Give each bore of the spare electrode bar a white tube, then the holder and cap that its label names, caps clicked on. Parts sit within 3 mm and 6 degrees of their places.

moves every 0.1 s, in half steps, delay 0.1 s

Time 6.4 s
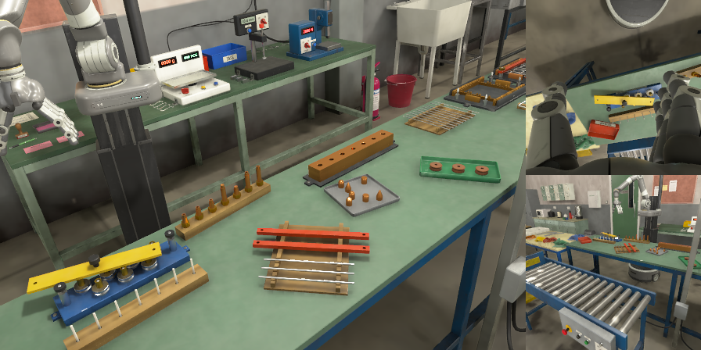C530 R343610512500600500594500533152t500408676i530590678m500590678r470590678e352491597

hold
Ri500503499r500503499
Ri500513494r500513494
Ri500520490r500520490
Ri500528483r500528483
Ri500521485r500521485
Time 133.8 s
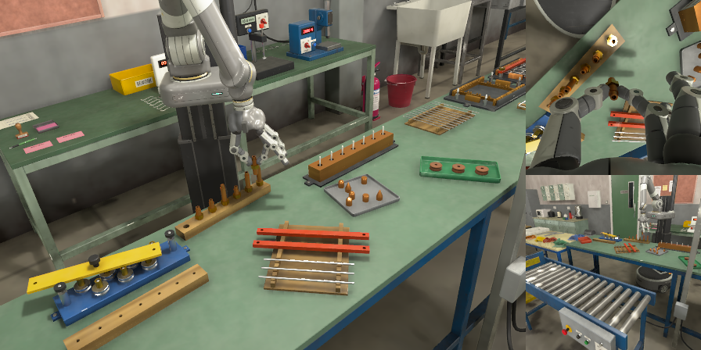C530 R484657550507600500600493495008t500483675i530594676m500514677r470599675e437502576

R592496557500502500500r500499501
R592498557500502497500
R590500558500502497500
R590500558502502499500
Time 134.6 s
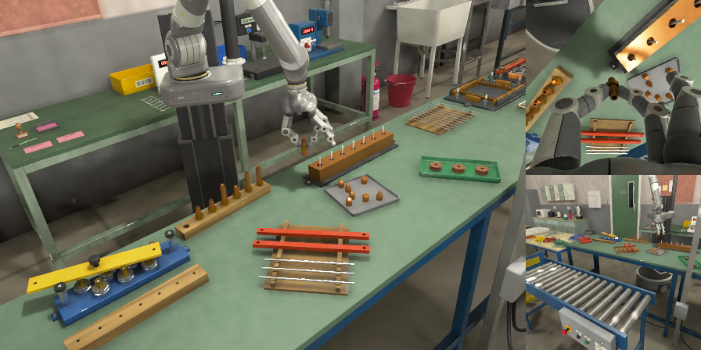C530 R528657577507600499599493491008t500483675i530594676m500514677r470595677e467505583

R556506536
R537506523
R517504510
hold
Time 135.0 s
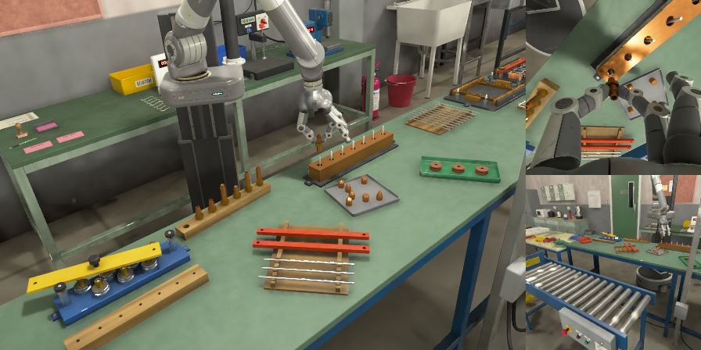C530 R539658584507600499599493490008t500483675i530594676m500514677r470595677e476509586

hold
hold
R500514503
R501530504
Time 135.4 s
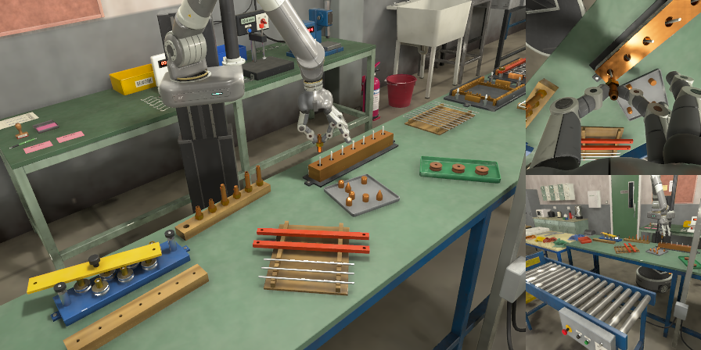C530 R540659584508600499599492491008t500483675i530594676m500514677r470595677e477509586

R501536502
R499534498
R496536498
R496540498
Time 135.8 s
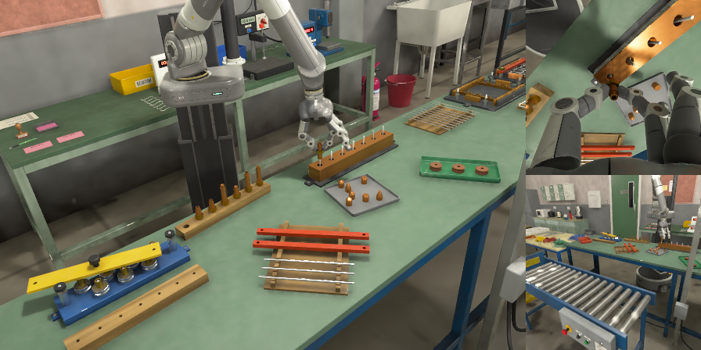C530 R540666585508600500599492491008t500483675i530594676m500514677r470595677e482513585

R499534498497500500500
R500526500
R500512500
hold
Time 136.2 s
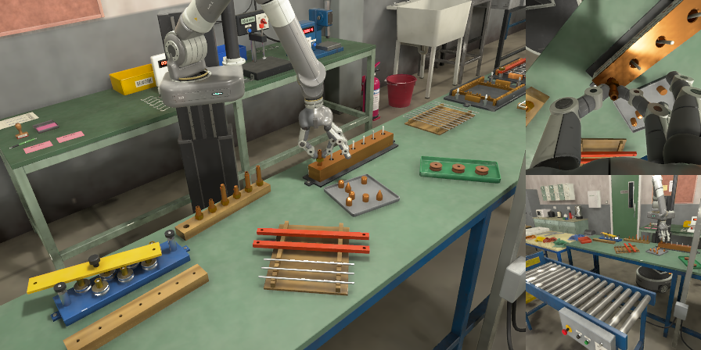C530 R539673584508600499599492491008t500483675i530594676m500515677r470595677e487517585

hold
R500518500
R500532500
R500536500
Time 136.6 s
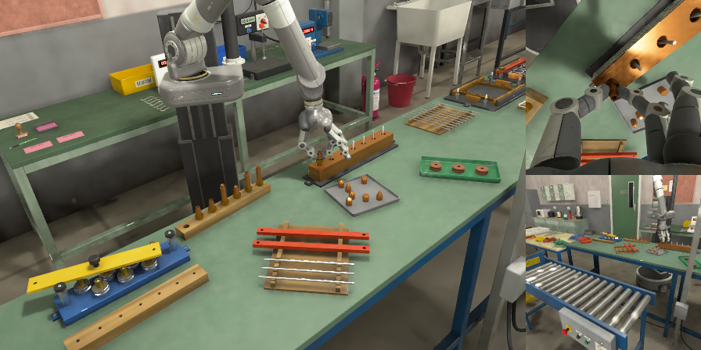C530 R539675584508600498599492491008t500483675i530594676m500515677r470595677e488518585

R500536500
R498526501
hold
hold
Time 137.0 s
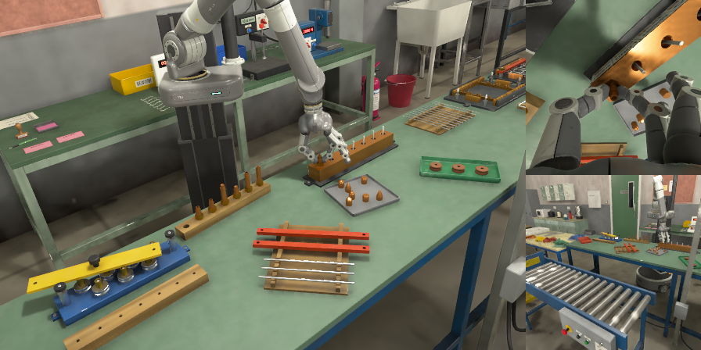C530 R539678584509600498599491491008t500483675i530594676m500514677r470595677e491521586

R500516500
R500508500t500518492m500471486e498508487
R500502500t500506498m500489496e495504486
R500498500t500499500m500501500e498500494
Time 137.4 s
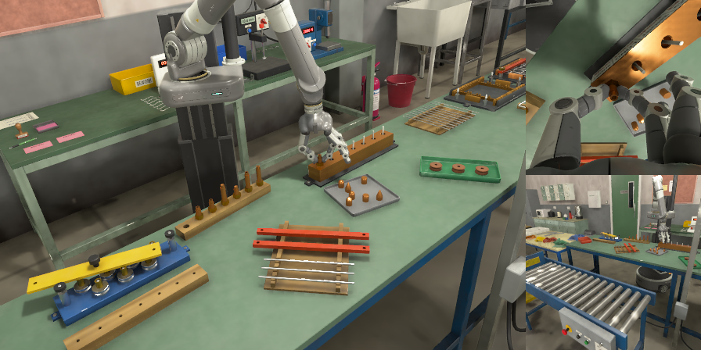C530 R539678584508600498599492491009t500483675i530594676m500515677r470595677e490521585

Rt500498500m500502500e499500498
R500496500t500497500m500503500
R500480500t500497500m500503500
R498462501t500497500
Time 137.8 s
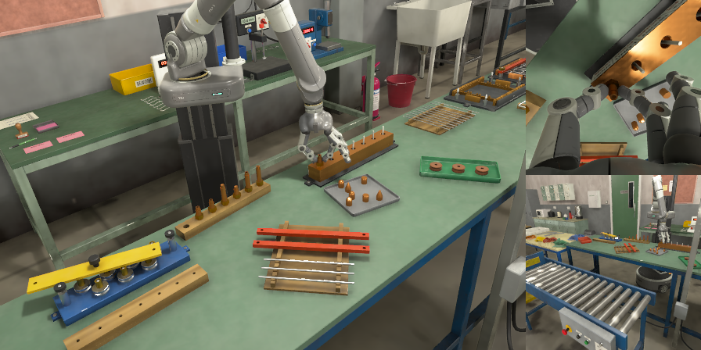C530 R540677584508600498599492491015t500479675i530594676m500518678r470595677e489520584

R498452501
R496450498i500513494m500502500r500512493
R478464487t500498500i500517491m500503500r500517491
R457482472i500517490r500519489
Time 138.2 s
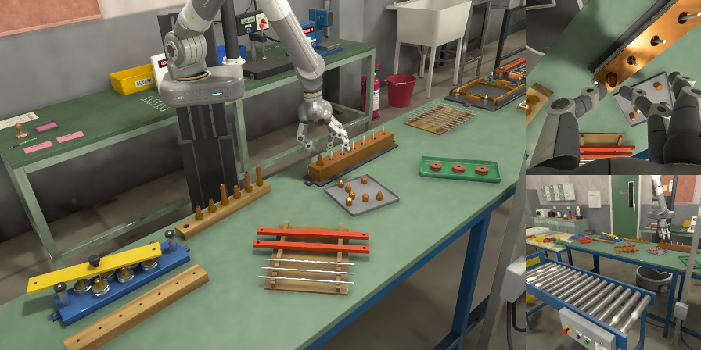C530 R539668584508600498599492491019t500477675i530597675m500520678r470597675e482514585

R435490456i500516489r500516489
R418492443i500514490
R413496440i500510492r500508493
R412496438i500505495r500506495
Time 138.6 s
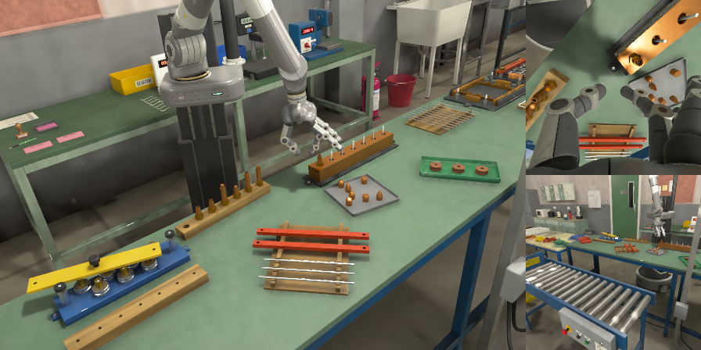C530 R526664575508600498599492491023t500476675i530619662m500522678r470619662e472509581

R412496441501500502500
R411498444i500503497
R408498449i500503497
R404498451i500503497
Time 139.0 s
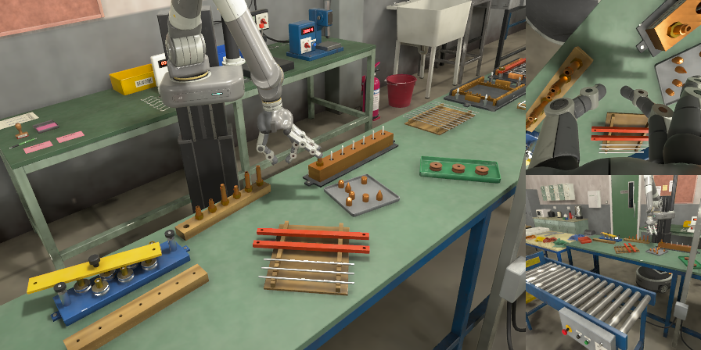C530 R503664561508600499599492491023t500476675i530619662m500522678r470625657e457507575

R402500455
R401500461i500506494
R399500465
R401502467
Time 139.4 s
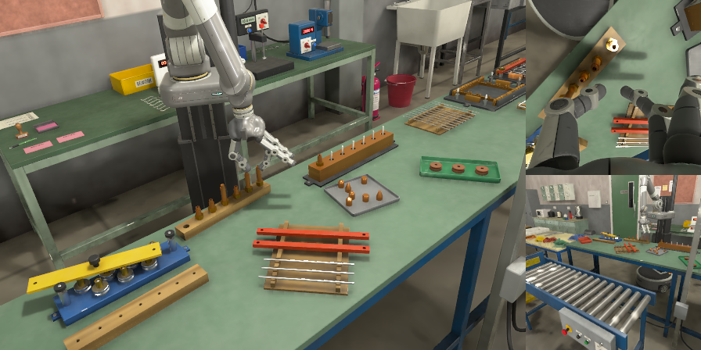C530 R481663551508600499599492491023t500476675i530618663m500522678r470625657e441505572

R406504467
R415506469
R435508476501500502500
R460508483
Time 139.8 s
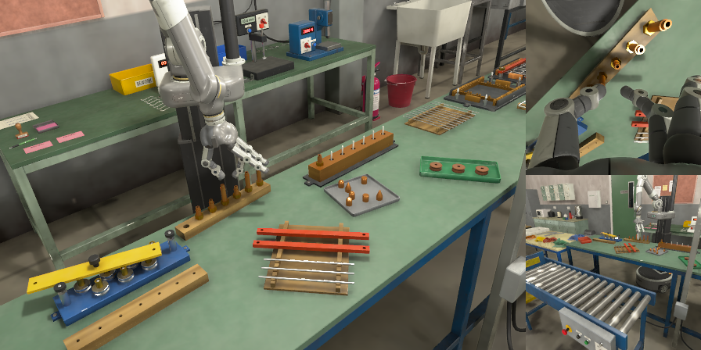C530 R461664544508600499599492491023t500476675i530619662m500522678r470625657e426505571

R483506490
R496502498
hold
hold
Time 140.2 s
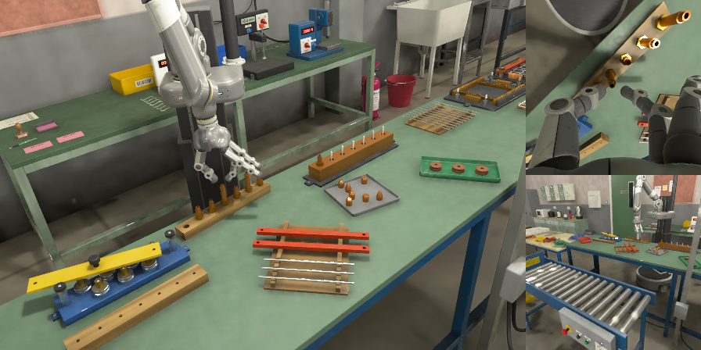C530 R457666543508600500599492491023t500476675i530619662m500522678r470625657e422506570

R500520500
R499540498
R499558498
R500568500t500503500m500497500
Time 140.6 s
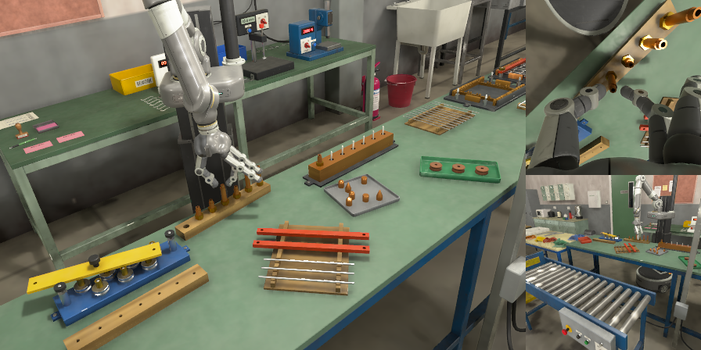C530 R457672542507600500599493491023t500476675i530619662m500522678r470625657e424509566

R500560500m500496500
R500542500t500504501
R500520500t500504500m500496500
Rt500504500m500496500
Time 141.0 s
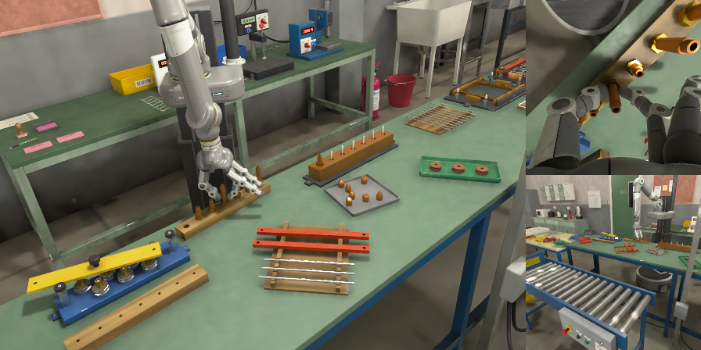C530 R457683542507600500599493491017t500479676i530619662m500519678r470625657e434518557

Rt500499500m500496500
Rt500504498i500505495m500493497
Rt500505498i500503497m500492497r500498502
Rt500508498i500502498m500492497r500496503
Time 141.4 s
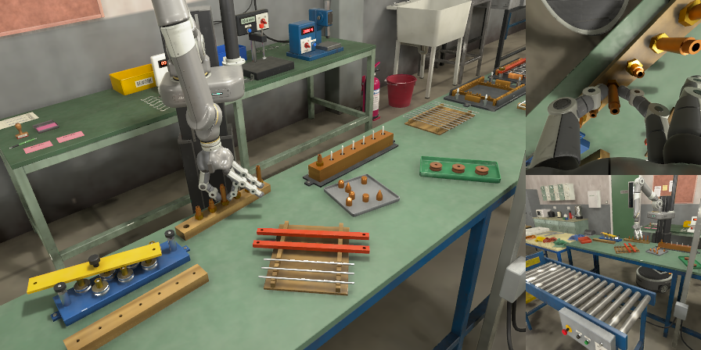C530 R457683542507600499599493491013t500480675i530619662m500516677r470624657e436518557

R500496500t500508498i500501499m500491497r500495504
R500480500t500508497m500490496
R498462501t500508497i500502499m500488495r500494505
R498444501t500509497m500486495r500493505
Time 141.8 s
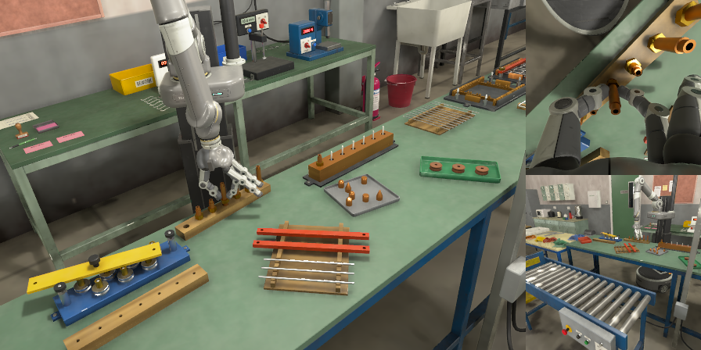C530 R457681542507600499599493491011t500482675i530616665m500516678r470619661e434517558

R504434502i500501499m500485494
R524442512t500510496m500484494r500496502
R548454522t500511496i500498502m500483493r500497502
R577466530t500512495i500497502r500497502
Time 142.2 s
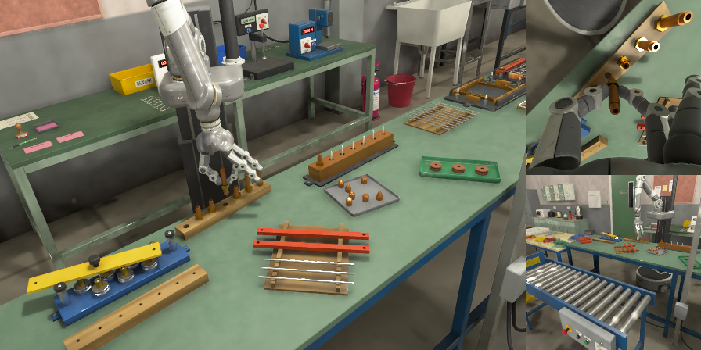C530 R459669544507600499599493491010t500482675i530617664m500515677r470612666e426508567

R595474534t500513495i500497502m500481492r500497502
R600480538
R602482537t500514494i500496503m500479491r500497502
R600484538
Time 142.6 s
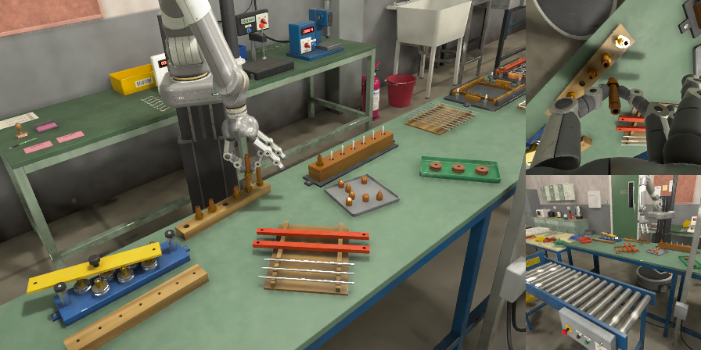C530 R482662552507600499599493491010t500482675i530613666m500515677r470609668e437504573

R600486541t500516493i500496503m500477489r500497502e552502509
R600488545
R597490547t500517493m500475488r500497502
R595490554m500474487
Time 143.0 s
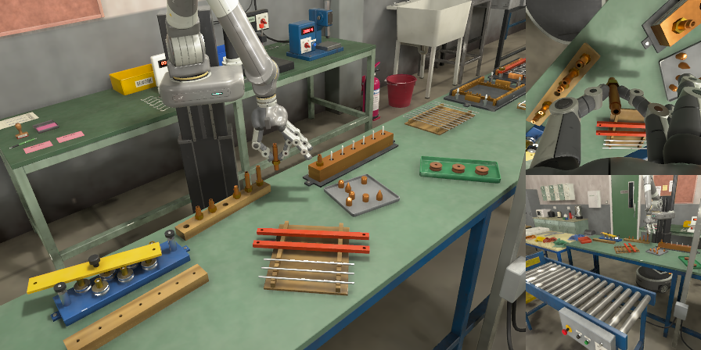C530 R504659561507600499599493491009t500482675i530609669m500515677r470606670e451504576

R593490558t500518492i500499500m500473486r500497501
R590492561t500519492m500471486r500497501
R586494563i500498501m500471485r500498501
R588496565t500520491i500495503m500469484r500498501
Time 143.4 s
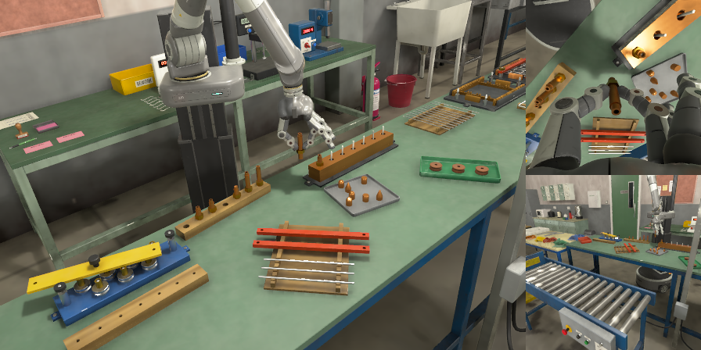C530 R525658574507600499599493491009t500483675i530608670m500515677r470602672e464506580

R586496566
R582498564t500521490i500495503m500467483r500497501
R574500557
R557504540t500522489i500497502m500466481r500498502
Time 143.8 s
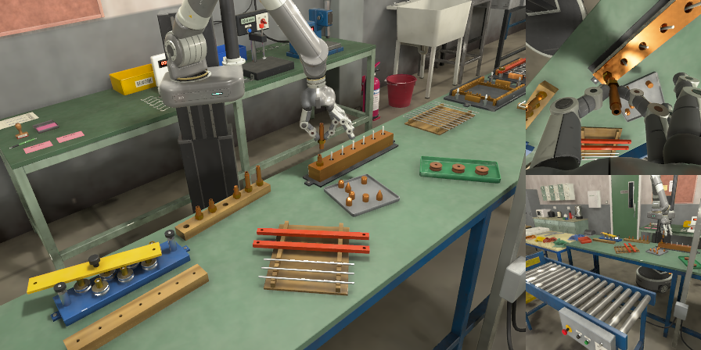C530 R542657587507600499599493491009t500483675i530603672m500515677r470600673e477510586

R538506524t500523489i500497501m500465480r500498502
R518504511t500524489m500464480r500497502
hold
Ri500496502m500463479r500497501
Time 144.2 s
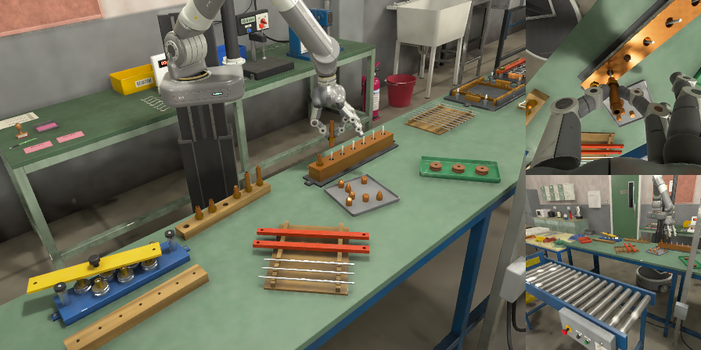C530 R551658593507600499599493491009t500483675i530599674m500515677r470597675e484513588

hold
R499500498
R497514500498500497500
R494530499495500496500
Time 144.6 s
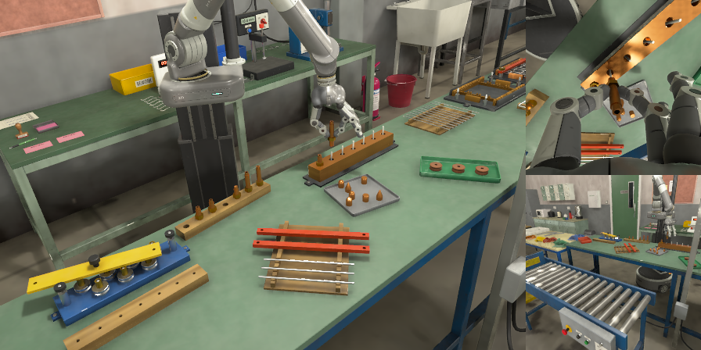C530 R551659593508600499599492491009t500483675i530596676m500515677r470595676e484513588

R496534501
R500534500
R499538498
R499540498
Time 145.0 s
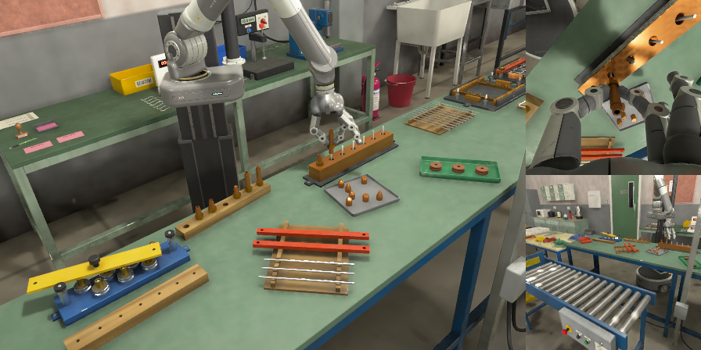C530 R551667593509600497599491491009t500483675i530595676m500515677r470595676e488516589

R501534502
R500524500
R498512501
hold
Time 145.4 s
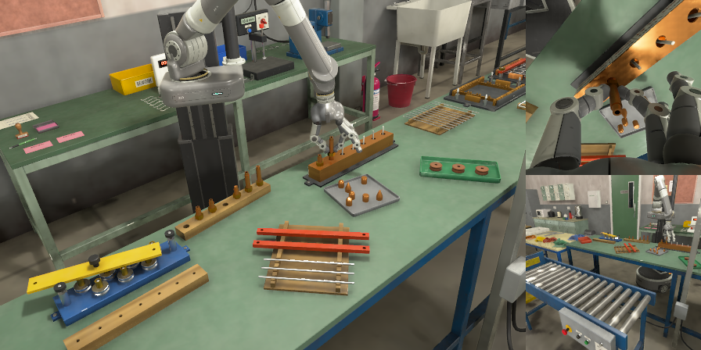C530 R551673593509600497599491491008t500483675i530595676m500515677r470595676e493520589

hold
R499516498
R499530498
R500536500
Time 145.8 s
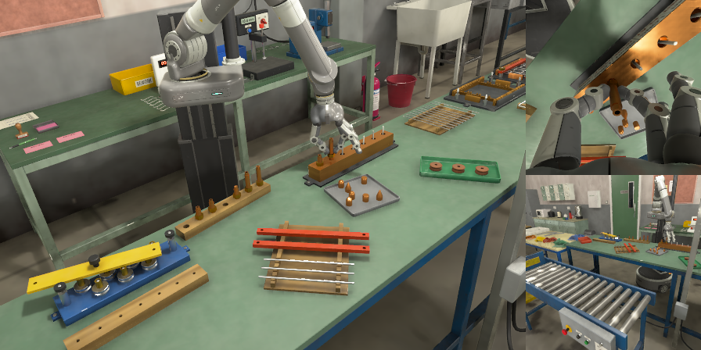C530 R551675593509600497599491491008t500484675i530595676m500515677r470595676e494521589

R500534500
R499522498
hold
hold
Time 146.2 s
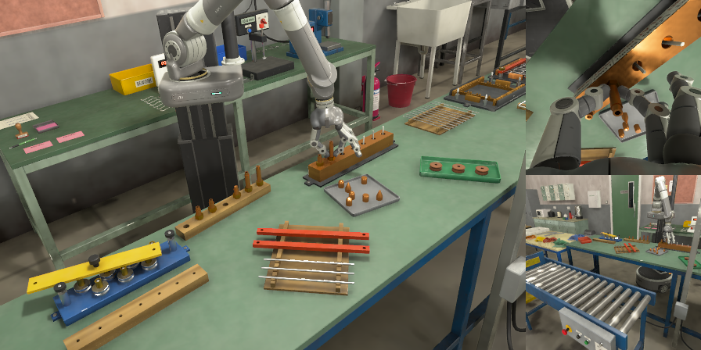C530 R551678593510599497599490491008t500484675i530595676m500515677r470595676e496523590

R499514498
R499508498t500518492i500499500m500471486
R500502500t500506498i500499500m500489497
R500498500t500499500i500501500m500501500
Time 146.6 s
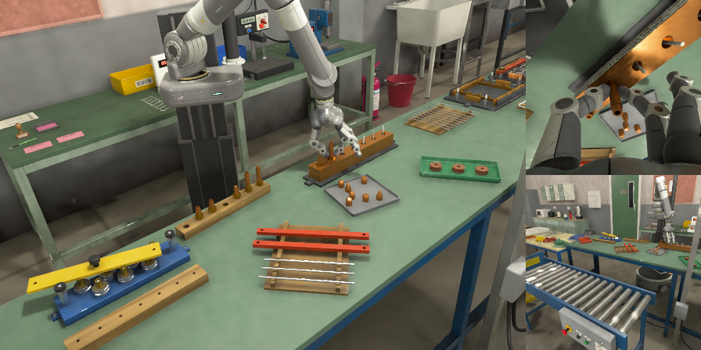C530 R551678593509600497599490491008t500484675i530595676m500515677r470595676e496523590

Rt500498500i500501500m500502500
R500496500t500497499m500503499
R500480500t500496499m500503499
R499460498t500497500
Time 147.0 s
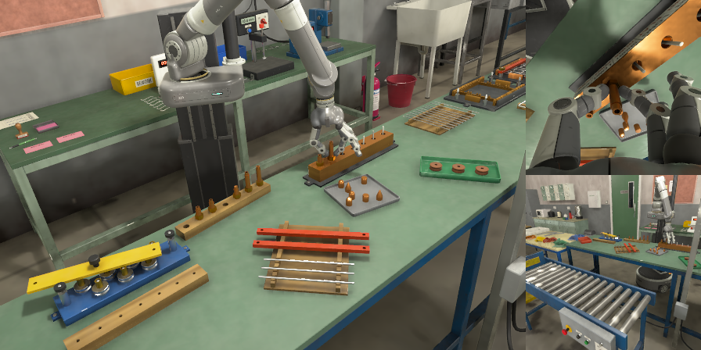C530 R551677593509600497599491491015t500480675i530596676m500519677r470595676e496523590

R497440500e461468491
R497430500t500498501i500513493m500502501r500514493
R499436498t500498501i500520488r500520489
R494452495t500497501i500520487m500502501r500519488
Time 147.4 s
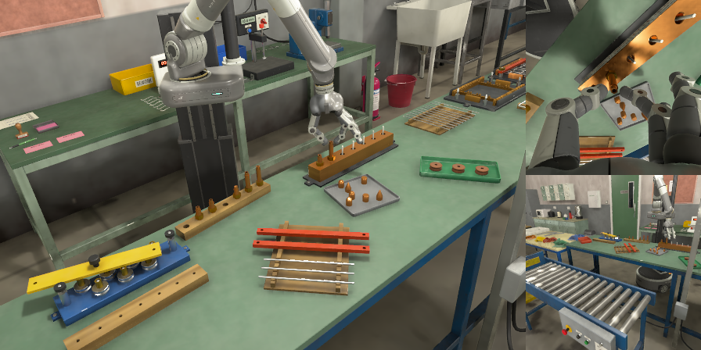C530 R550663593509600497599490491020t500478675i530602673m500521677r470602673e488515589

R473476483i500515489r500515489
R446494468i500511492r500511491
R427502452i500507494r500508494
R414506444r500505496
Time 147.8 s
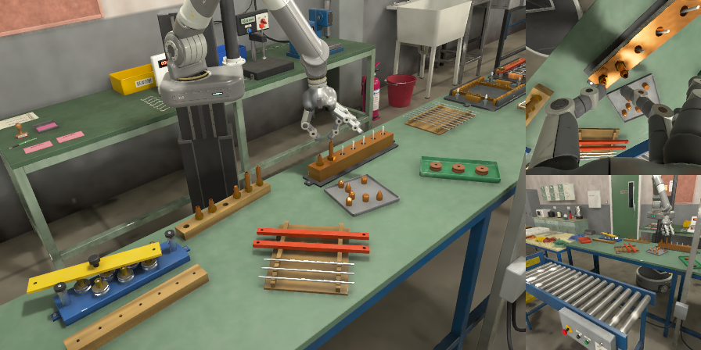C530 R542659588509600497599491491023t500476676i530622660m500522678r470621660e480510588

R410508442501500502500i500502498
R410508442
R409510441r500502498
R409510441
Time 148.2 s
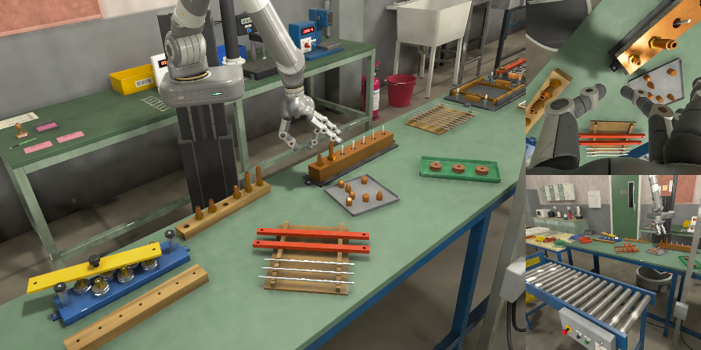C530 R522660575509600498599491491023t500476676i530624657m500522678r470622659e468506583

R410510442
R408510443501500502500
R408512443
R408512443
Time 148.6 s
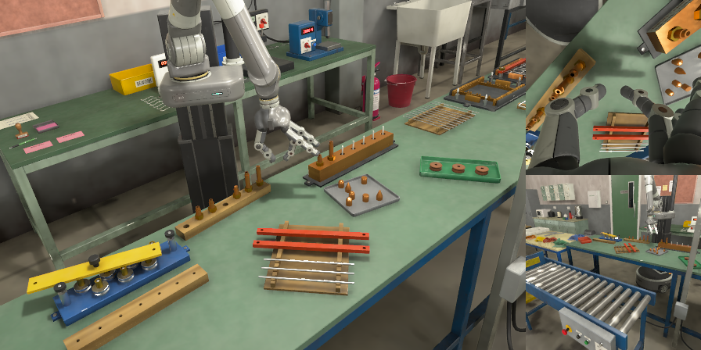C530 R504662564509600498599491491023t500476676i530624657m500522678r470622659e456505577

R410512445
R410512445
R408512443501502502500
R408512443
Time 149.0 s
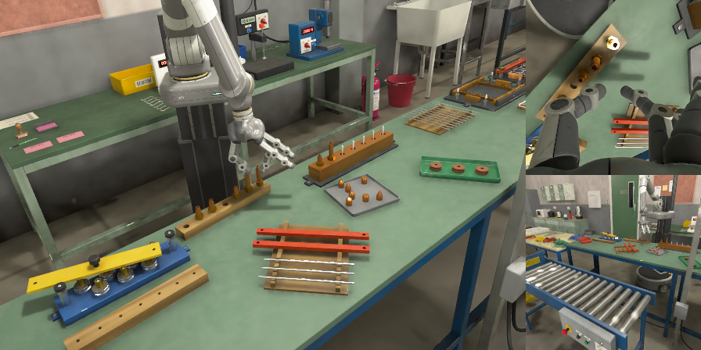C530 R481665550509600499599491491023t500476676i530624657m500522678r470622659e441506571

R407512445
R408514446
R408514446
R408514446
